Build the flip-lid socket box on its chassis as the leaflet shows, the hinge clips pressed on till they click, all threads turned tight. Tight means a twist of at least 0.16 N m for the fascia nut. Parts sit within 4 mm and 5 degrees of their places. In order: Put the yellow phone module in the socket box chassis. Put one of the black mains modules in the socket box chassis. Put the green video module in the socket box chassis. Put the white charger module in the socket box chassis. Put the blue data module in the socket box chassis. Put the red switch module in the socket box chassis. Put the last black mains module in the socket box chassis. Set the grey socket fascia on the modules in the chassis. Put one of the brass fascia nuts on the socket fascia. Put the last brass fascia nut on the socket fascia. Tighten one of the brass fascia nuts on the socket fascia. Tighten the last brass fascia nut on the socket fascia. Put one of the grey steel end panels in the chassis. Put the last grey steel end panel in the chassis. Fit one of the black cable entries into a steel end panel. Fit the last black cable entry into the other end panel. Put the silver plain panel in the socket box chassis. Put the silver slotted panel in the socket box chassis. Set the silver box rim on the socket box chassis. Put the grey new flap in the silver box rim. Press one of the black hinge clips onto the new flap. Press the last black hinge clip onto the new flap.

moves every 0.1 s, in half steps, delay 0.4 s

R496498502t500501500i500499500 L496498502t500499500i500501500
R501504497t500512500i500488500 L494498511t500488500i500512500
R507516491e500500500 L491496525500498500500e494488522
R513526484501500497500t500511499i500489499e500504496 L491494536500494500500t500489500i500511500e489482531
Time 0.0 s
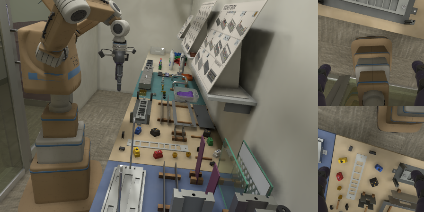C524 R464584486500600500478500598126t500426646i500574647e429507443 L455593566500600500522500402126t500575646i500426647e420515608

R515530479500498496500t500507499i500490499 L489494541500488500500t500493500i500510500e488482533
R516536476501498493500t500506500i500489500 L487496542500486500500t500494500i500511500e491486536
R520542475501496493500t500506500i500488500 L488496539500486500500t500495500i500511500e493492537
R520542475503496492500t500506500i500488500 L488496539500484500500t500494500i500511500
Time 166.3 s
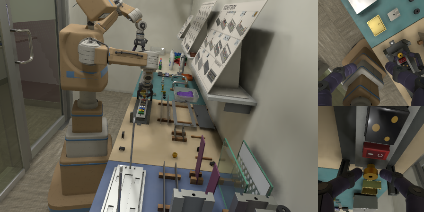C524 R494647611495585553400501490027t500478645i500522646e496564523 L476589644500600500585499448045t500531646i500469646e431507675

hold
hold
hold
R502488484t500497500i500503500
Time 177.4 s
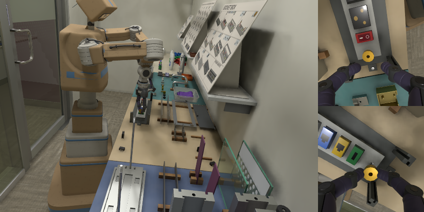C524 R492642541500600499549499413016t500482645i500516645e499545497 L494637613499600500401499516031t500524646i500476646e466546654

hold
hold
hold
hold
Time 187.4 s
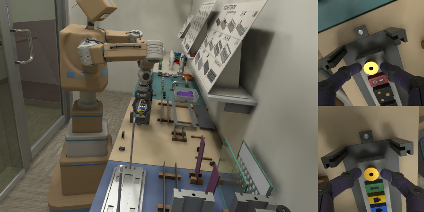C524 R492647541500600500401500515029t500477646i500523647e499546498 L495646612500600500597500474029t500523646i500478647e467554652

R498496501499394498500 L496498502500396500500
R496496502499392498500 L496496500500394500500e502500499
R496498502500392500500 L498498501500396500500
R497498499500394500500 L498496501500398500500e501496497
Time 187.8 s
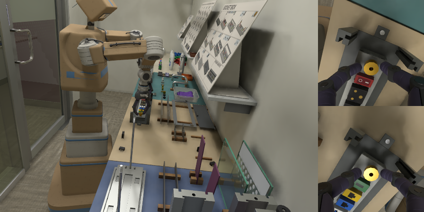C524 R492647541500600500419500442029t500477646i500523647e499543499 L495647612500600500588500547029t500523646i500478647e467553652

R499498498500396500500e501502497 L498498501500398500500
R498496501500394500500 L497496499500396500500e500496496
R498498501500392500500 L497498499500396500500
R498496501500392500500 L498498501500396500500e501500497
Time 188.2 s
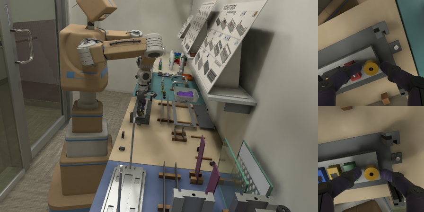C524 R492647541500600500484500401029t500477646i500523647e498541501 L495646612500600500532500595029t500523646i500478647e467554652

R497498499500394500500e502510495 L496498502500398500500e500500500
R498496501500392500500 L498496501500396500500e501498497
R497498499500394500500 L497498499500398500500
R498498501500400500500 L498498501500404500500
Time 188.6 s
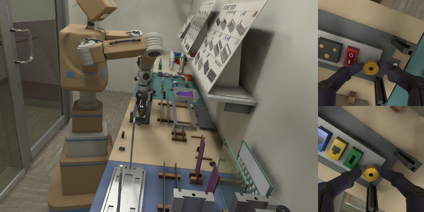C524 R492647541500600500557500418029t500477646i500523647e498540501 L495646612500600500459500591029t500523646i500478647e467554652

R498498501500438500500 L496498502500440500500e498506501
L496498502500474500500
R497496499500496500500
Rt500505500i500494500 Lt500495500i500505500
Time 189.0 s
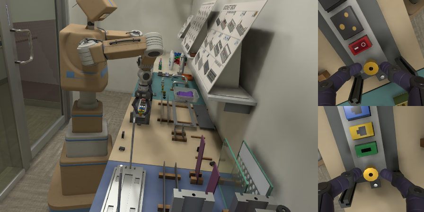C524 R492646541500600500598500482029t500477646i500523647e498540501 L495646612500600500408500539029t500523646i500478647e467554652

R498498501
Rt500505500 Lt500495500i500505500
Ri500494500 Lt500495500i500505500
Rt500504498i500493497 Lt500499500i500502499
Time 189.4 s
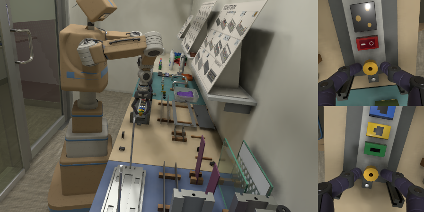C524 R492647541499600500600501509029t500477646i500523647e498539501 L494647612500600500401500512029t500523646i500478647e467555652

Rt500509496i500486494 Lt500495498i500509497
Rt500514495i500480491 Lt500490495i500516493
Rt500513495 Lt500487495i500520492
R496496502499508498500 L498496501500508500500t500488495
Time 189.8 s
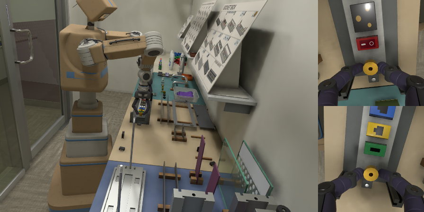C524 R492647541499600500600501509019t500481646i500517646e498539501 L495647612500600500401500512018t500517646i500482647e467555652

R496496502499544498500 L498496501500544500500t500488495
R498496501500582500500 L497496499499582498500
R497496499500602500500 L497496499499602498500
R497496499500606500500 L497496499500606500500
R497496499500608500500 L498496501500608500500e500476489
R497496499500606500500 L496496502500608500500
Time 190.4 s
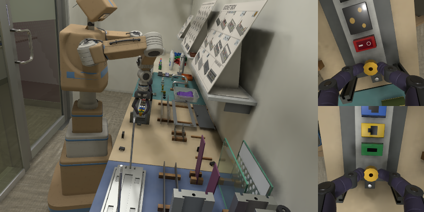C524 R492647541500600500599500488017t500483645i500517646e498540501 L495647612500600500405500533017t500517646i500483646e467554652

R496496500500606500500 L496496500500606500500
R498496501500608500500e502510499 L497496499500608500500
R498496501499608498500 L497496499500608500500
R496496502499608498500 L496496500500608500500
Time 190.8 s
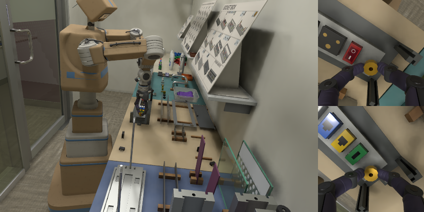C524 R492647541500600500564500423017t500483645i500516646e499543499 L495647612500600500454500589017t500517646i500483646e467550651

R496496502502606499500 L496496502500604500500e498478484
R498496501502606499500 L496496502500606500500e498486490
R498496501500608500500 L496496500500608500500
R498496501500606500500e502508499 L498496501498606501500e500502500
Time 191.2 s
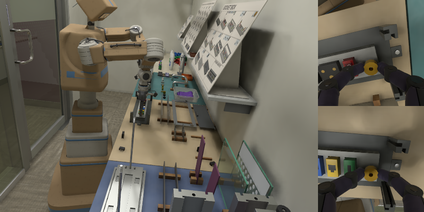C524 R492647541500600500490500400017t500483645i500516646e499545498 L495647612500600500531500595017t500517646i500484646e467546648

R496496502500608500500 L496496502500608500500e502506504
R498496501500606500500 L496496502499606498500
R498496501500606500500 L496496502500606500500e501504497
R498496501500608500500 L496496502500608500500
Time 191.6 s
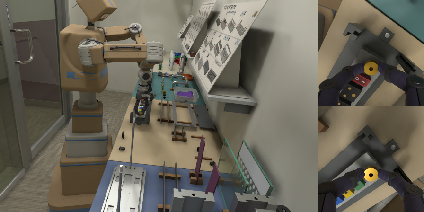C524 R492647541500600500424500435017t500483645i500516646e500548496 L495647612500600500589500547017t500517646i500484646e467542646

R498496501500608500500 L498496501500608500500e501504497
R498496501499606498500 L496496502500606500500e501504502
R498496501499606498500 L496496502500606500500
R498496501500606500500 L496496502500606500500e500498496
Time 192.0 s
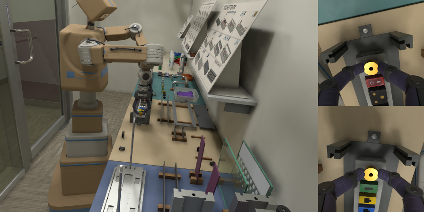C524 R492647541500600500400500508017t500483645i500516646e500550496 L495647612499600500596501471017t500517646i500484646e467543646

R498496501500608500500e499492503 L496496500500608500500e501502502
R498496501500608500500e500486504 L496496500498608501500e501506502
R498496501500608500500 L496496502500608500500e500500500
R497496499500608500500 L498496501500608500500e500498496
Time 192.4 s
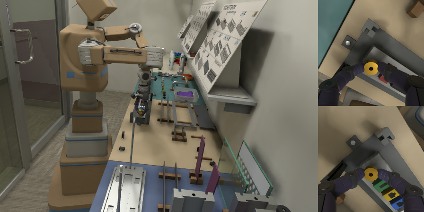C524 R492647541500600500434500575017t500483645i500516646e500553495 L495647612500600500548501412017t500517646i500484646e467542646

R497496499500606500500 L497496499500606500500
R498496501500606500500e499494503 L496496500500608500500
R498496501500606500500 L496496502498606501500
R497496499501600497500e499498498 L496494502498600501500
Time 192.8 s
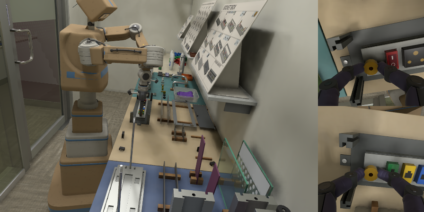C524 R492647541500600500506500600017t500483645i500516646e500552495 L495647612500600500473500404017t500517646i500484646e467542646

R497496499502566499500 L496496502500566500500
R498494501500524500500
R498496501
hold
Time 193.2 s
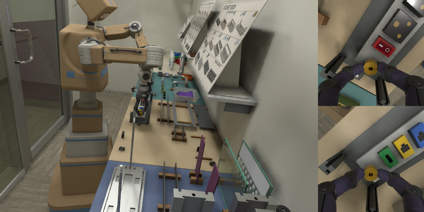C524 R492647541499600500574501567017t500483645i500516646e500552495 L495647612500600500413500450017t500517645i500483646e466539643

Rt500509497i500487495 Lt500491497i500514495
Rt500503499i500495499 Lt500497499i500505499
Rt500499500i500501500 Lt500501500i500499500
Rt500497500i500503500 Lt500503500i500497500
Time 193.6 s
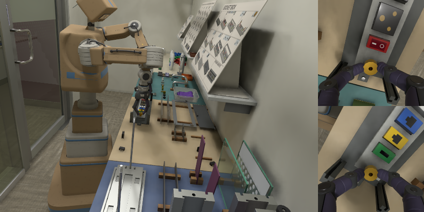C524 R492647541500600500585500552017t500483645i500516646e500552495 L495647612500600501405500468017t500517645i500483647e466538641

Rt500496500i500504500 L498496501t500505500i500496500
hold
Rt500499500i500503500 Lt500502500
Rt500499500 Lt500501500
Ri500502500 Lt500501500i500499499
hold
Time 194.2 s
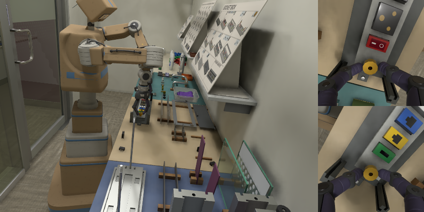C524 R492647541500600500585500552024t500479646i500520647e500552495 L494647612500600501405500468025t500521646i500479647e466538641

R496498502500494500500 L498498501499494498500
R496498502500454500500t500499500 L498498501499456498500
R498498501500412500500 L498498501500412500500
R498496501500392500500e499484507 L498498501500390500500
R497496499500388500500 L496498502500388500500
R498496501499386498500 L496498502500386500500
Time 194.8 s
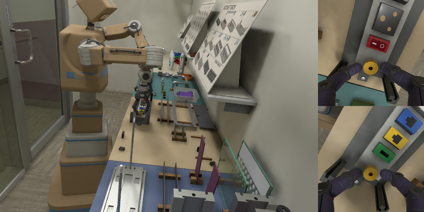C524 R492647541500600500584500554028t500477646i500522647e500552495 L495647612500600500406500466028t500523646i500478646e466538642

R496498502499386498500 L496498500500386500500
R496498502500386500500 L498498501500386500500
R497498499498386501500e500486504 L498498501500386500500
R500496500498388501500 L498498501500388500500
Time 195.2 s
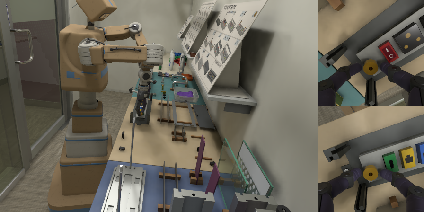C524 R492647541500600500529500596029t500477646i500522647e500550496 L495646612500600500451500413029t500523646i500477646e466542645

R498496501500384500500 L498498501502384499500
R496496502500388500500e499486507 L496498502502386499500
R497498499499386498500 L496498500500386500500
R498498501499384498500 L497496499500384500500
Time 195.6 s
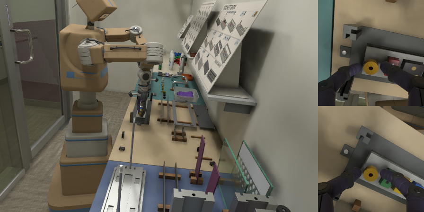C524 R492647541500600500450500587029t500476646i500522647e500548497 L495647612500600500530500405029t500523646i500477646e467547649

R498498501500384500500e497486508 L498498501500386500500e501508497
R498496501500388500500 L498498501500388500500
R497496499500388500500 L498496501500388500500e501496497
R498496501500384500500 L496498500500384500500
